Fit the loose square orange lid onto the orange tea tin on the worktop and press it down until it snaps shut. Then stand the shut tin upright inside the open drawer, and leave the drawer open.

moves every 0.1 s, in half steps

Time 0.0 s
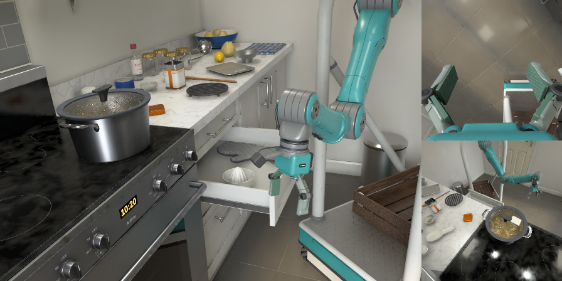C524 R534626441487598488455505589096

R501496502
R498494508498504501500
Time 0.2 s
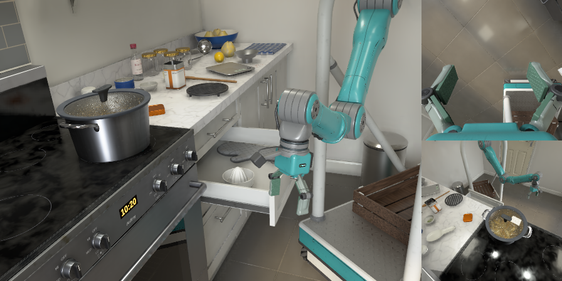C524 R534626441487598488456505590096

R493492519498510504500
R486486536496520508500
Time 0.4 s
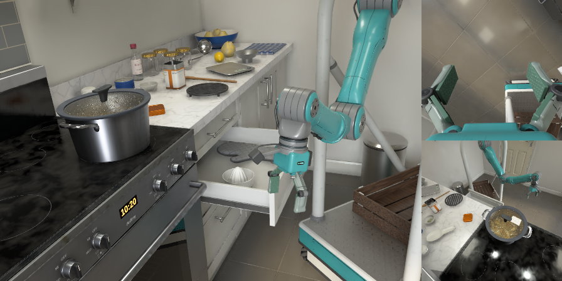C524 R533625444485598487461506592096

R480480552492532513500
R475474570488540515500
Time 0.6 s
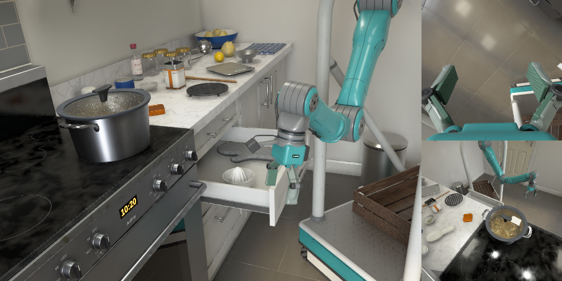C524 R530623451478596486473508596096

R470468581486546514500
R467466587483550514500
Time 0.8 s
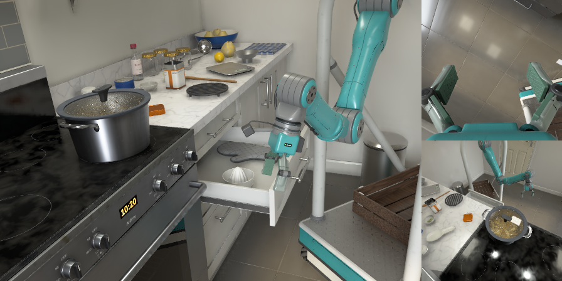C524 R527619460470594485491513599096

R468464589481550515500
R468462589480550513500
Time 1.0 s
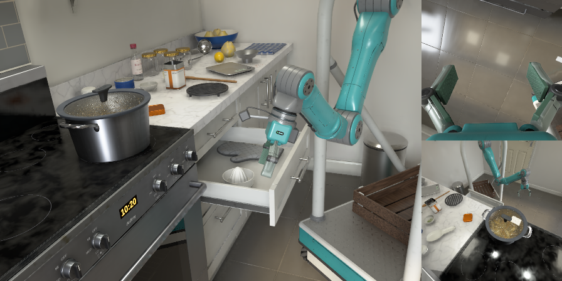C524 R523615470462591484509521597096

R468462589477550513500
R469462591475550512500
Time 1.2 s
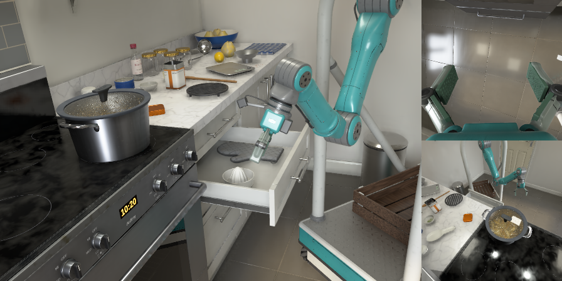C524 R519611480454587484526531591096

R470460592473548511500
R469462593472548509500
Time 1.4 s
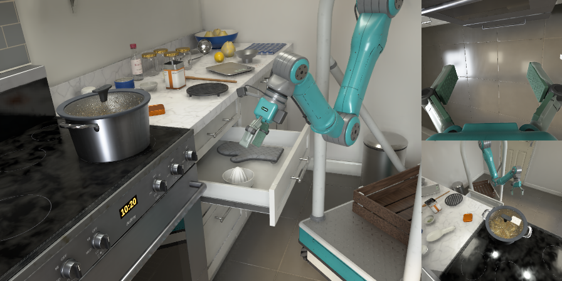C524 R516607490448584483541542581096

R466466593471546507500
R463470592470546506500
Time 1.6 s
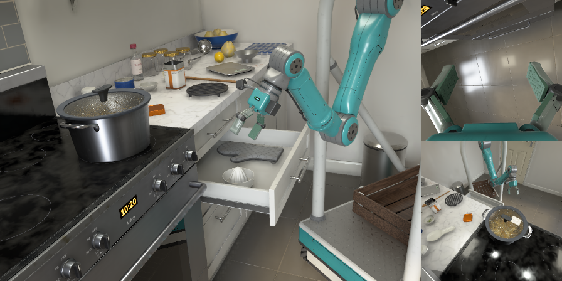C524 R512604500443580483553552567096

R460472594467546505500
R458474596466544503500
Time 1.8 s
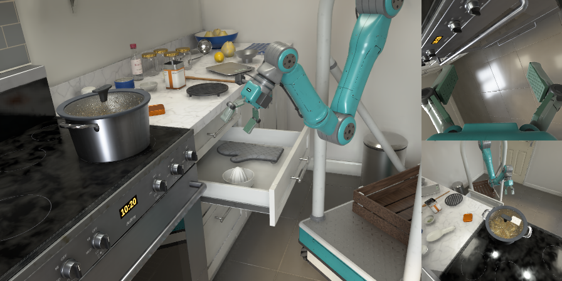C524 R507601511439577483563560550096

R457478594466542503500
R456480592466542503500
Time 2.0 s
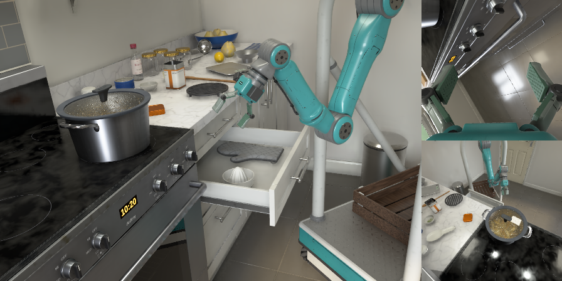C524 R502599521435574483568566530096

R454480593463542503500
R454482593462540501500
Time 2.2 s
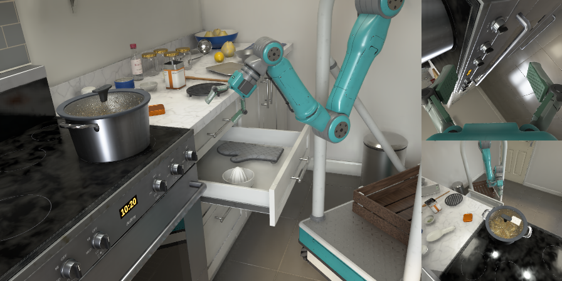C524 R497597532432572483571570509096

R454484593463540498500
R452484593463540498500
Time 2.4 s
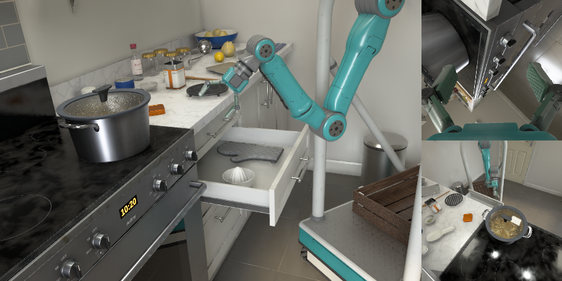C524 R491595542430570483572569487096

R450484591461538500500
R450486591460538498500
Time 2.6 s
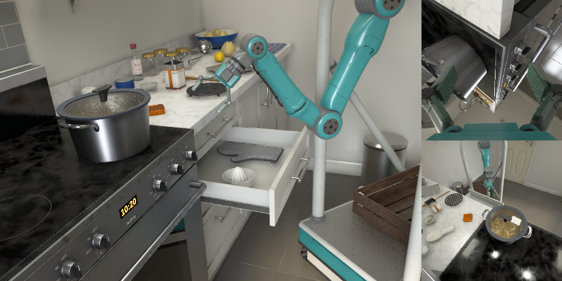C524 R486594552428567483569564466096

R450488591461538495500
R448488591461536495500
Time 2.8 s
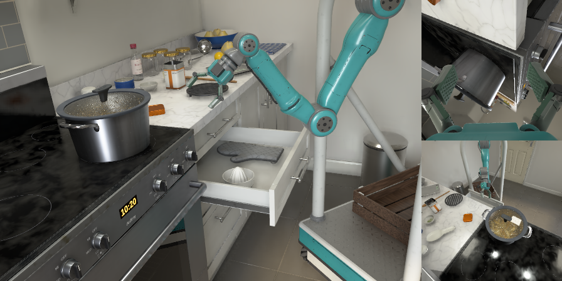C524 R481593560428567483565558452096

R446490589461536495500
R446494589461536495500
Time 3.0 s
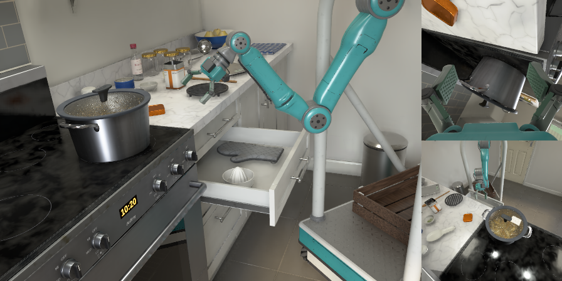C524 R473592572426565483556545431096

R445494587461536495500
R444498586461536492500
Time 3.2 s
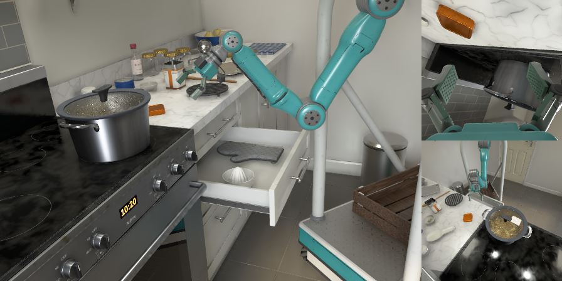C524 R467592582426565483547532418096

R439502582461536492500
R440508569464532493500
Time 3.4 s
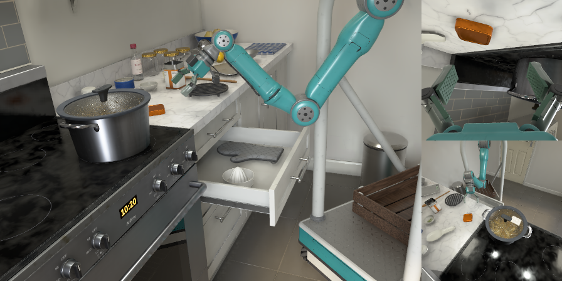C524 R460593591426565483536517408096

R447514550469528494500
R457516533476522497500
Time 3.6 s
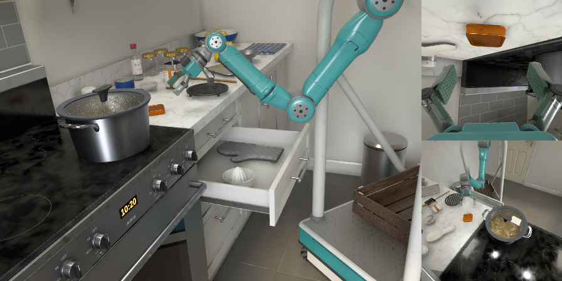C524 R454595596426565483527506404096

R472514519484514498500
R486508507492508498500
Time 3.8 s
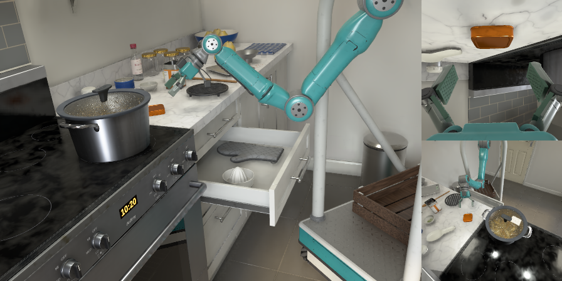C524 R451596598425564483522500403096

hold
hold
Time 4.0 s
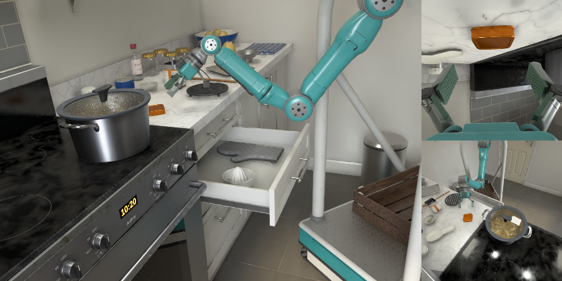C524 R451597598425564483522499402096

hold
hold
R502496499
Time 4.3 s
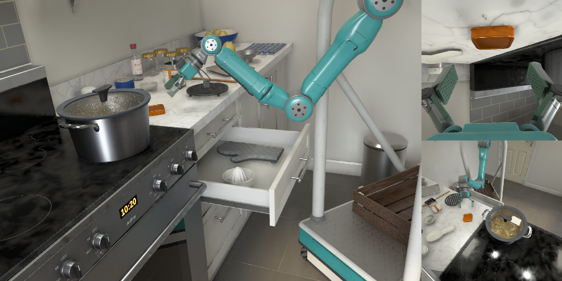C524 R451597598425564483522500402096

R503494498
hold
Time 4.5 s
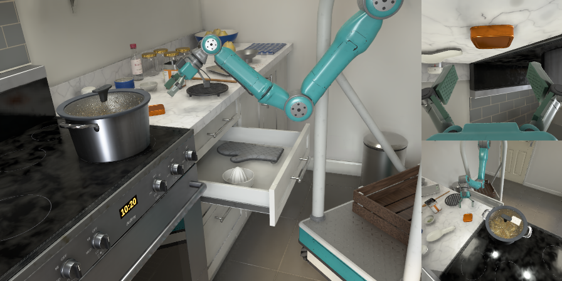C524 R451596598425564483522500402096

hold
hold
R496504498
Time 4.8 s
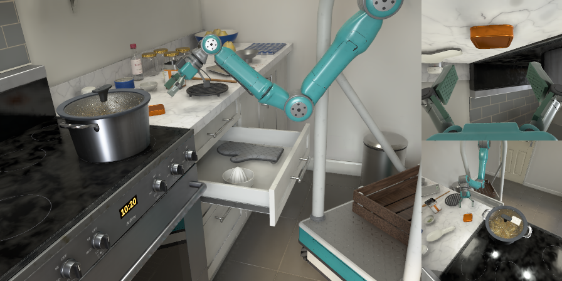C524 R451596598425564483522500402096

R485510496
R473518492
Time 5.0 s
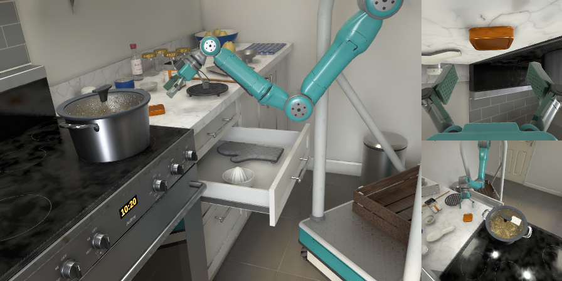C524 R449598597425564483522500402096

R462526490500498500500
R459532489
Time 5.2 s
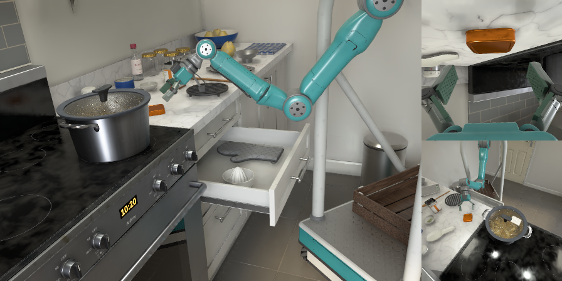C524 R444601596426565483523500403096

R462532490
R470528491
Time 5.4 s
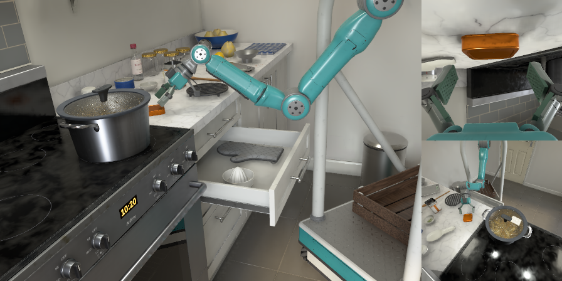C524 R440605595426565482523500403096

R478524493
R485520496
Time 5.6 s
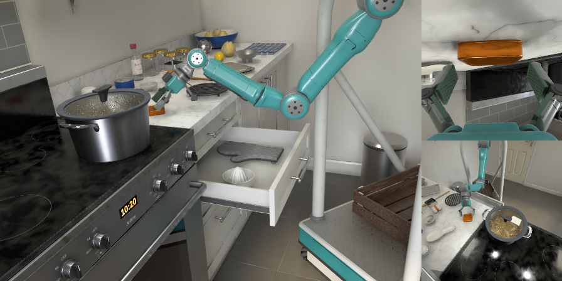C524 R437608594426565482523500403096

R491516497
R497506499
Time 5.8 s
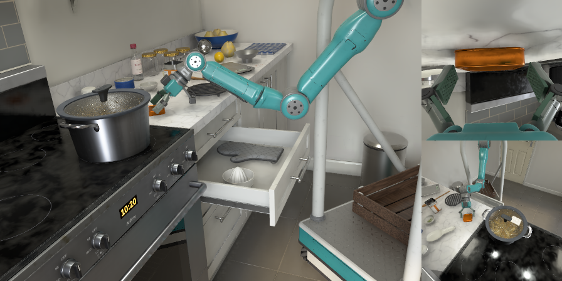C524 R436611593426565482523500403096

R500500500
hold
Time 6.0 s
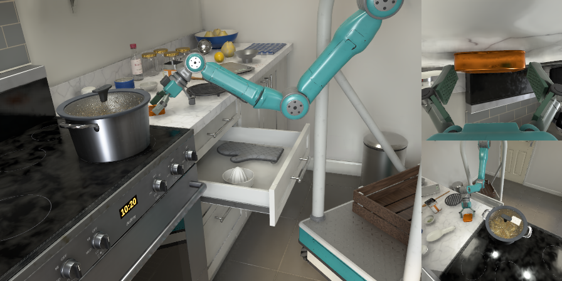C524 R435611593426565482523500403096

R503496501500500500460
R503496501500500500460
R503496501500500500460
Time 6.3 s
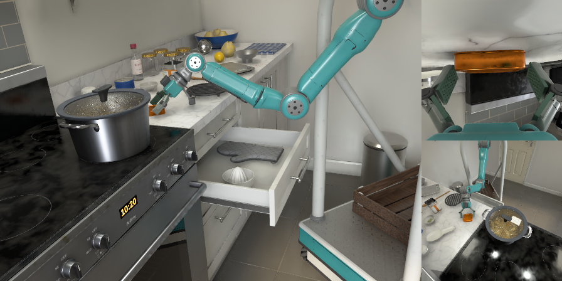C524 R435611593426565482523500403095

hold
R502498499501500502460
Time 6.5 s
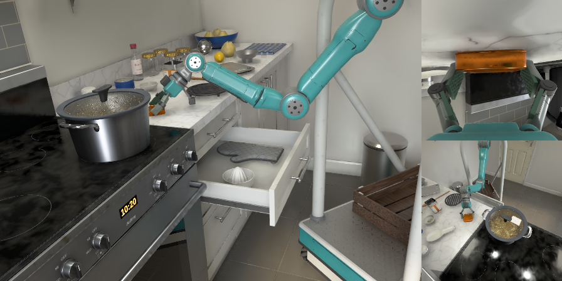C524 R435611593426565483523500403081

R500498500501500502490
R503498501500500500490
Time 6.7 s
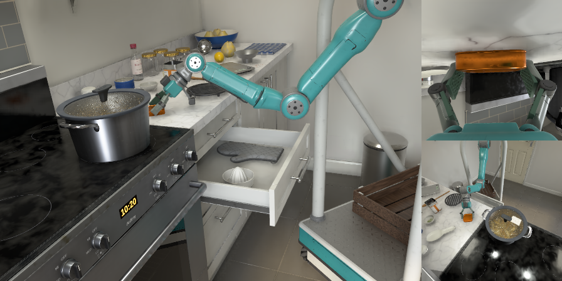C524 R435611593426564483523500403081

R503498501500500500490
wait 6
R502486503500502500500
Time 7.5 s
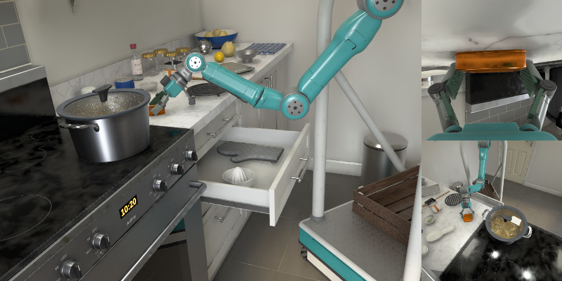C524 R435611593426564483523500403081

R504472509500506500500
R507454522500510500500
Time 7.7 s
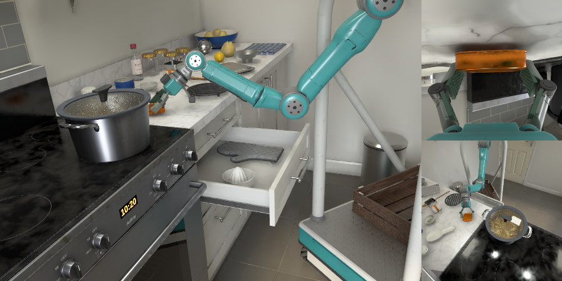C524 R436608594425564484521500402081

R513442537500514500500
R519432557500520500500
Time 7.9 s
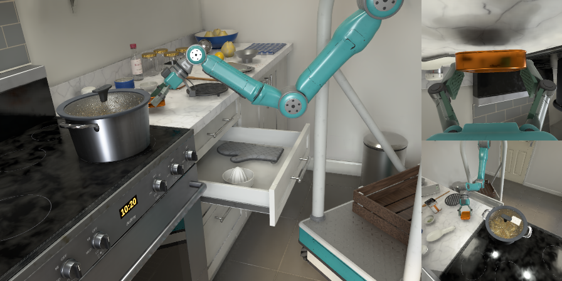C524 R437602598424564488516500401081

R524430571500522500500
R525430580500522500500
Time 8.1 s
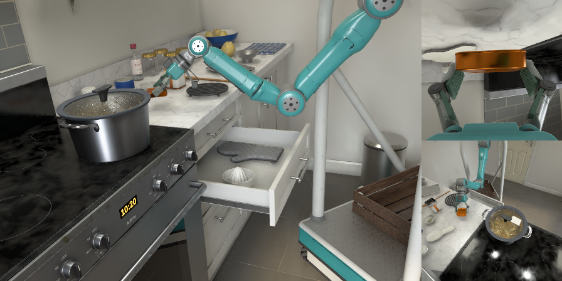C524 R439595606424564494507500400081

R524432583500524500500
R526438586500524500500
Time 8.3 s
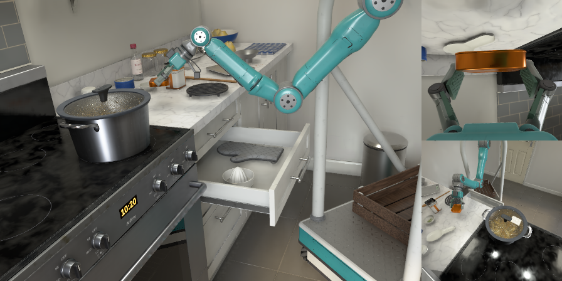C524 R442587616424564501498500400081

R527444590500524500500
R527456598502524499500
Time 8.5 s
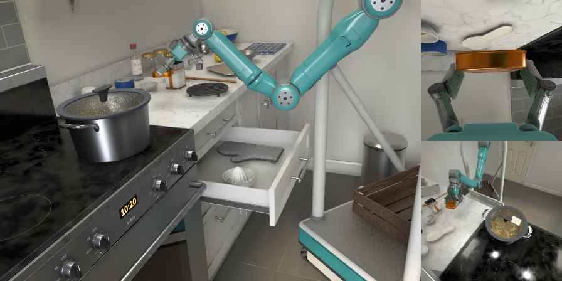C524 R445581626424564508489499401081

R528466599502524499500
R529474601500524500500
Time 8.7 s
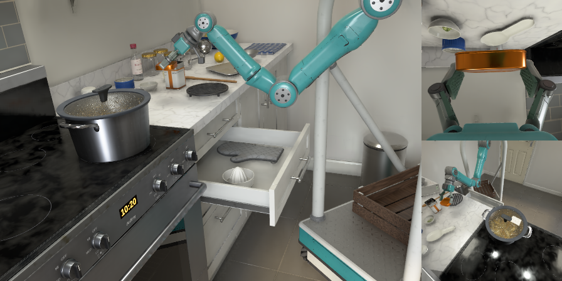C524 R448578637425565515480500402081

R528480602501524502500
R526484603501524502500
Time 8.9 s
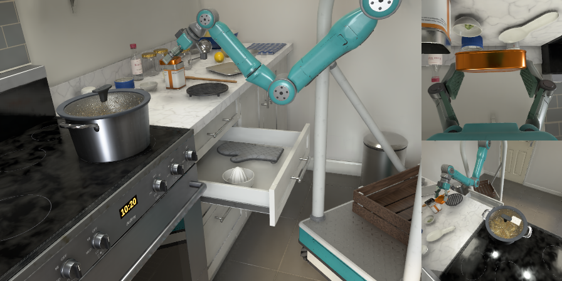C524 R451576648427564522471500404081

R525488601500524500500
R520492590500520500500
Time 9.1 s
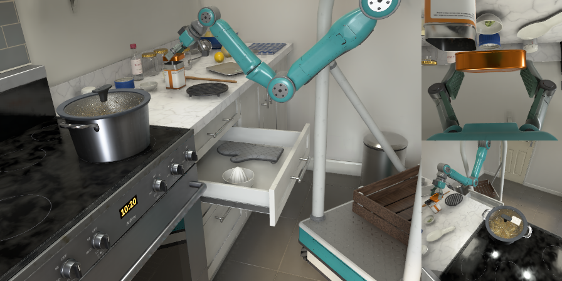C524 R453575660429565528463499407081

R513498573502516499500
R508502552502514499500
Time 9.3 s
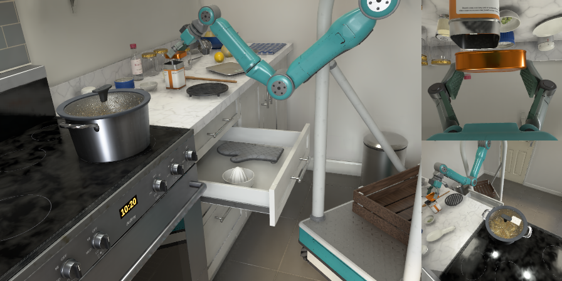C524 R454575668431565533457500410081

R503502534501510502500
R500502514
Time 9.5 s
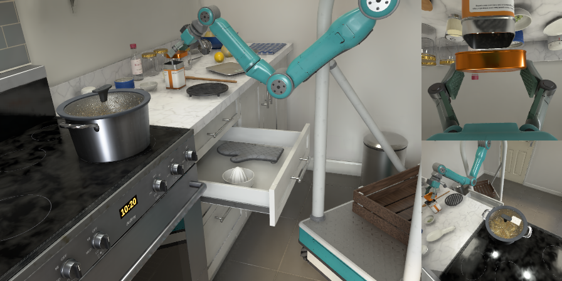C524 R454575673432565536453500412081

hold
R503496498
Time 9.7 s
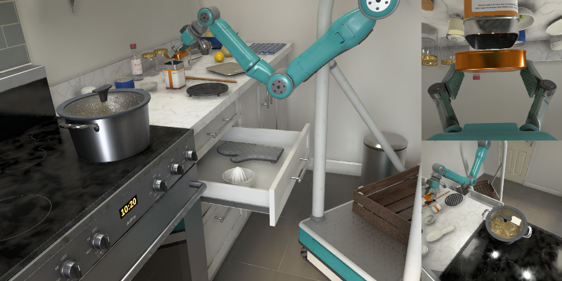C524 R454576673432564536453500412081

hold
R502498499
R498502501
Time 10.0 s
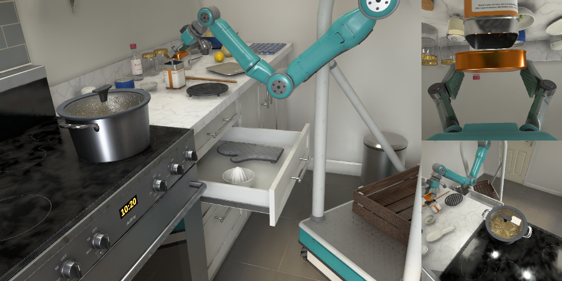C524 R454576673432564536453500412081

R493508504
R486514507
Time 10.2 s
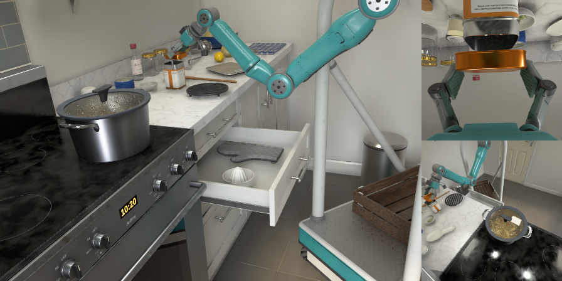C524 R453577674432564536453500412081

R481518508
R486516507
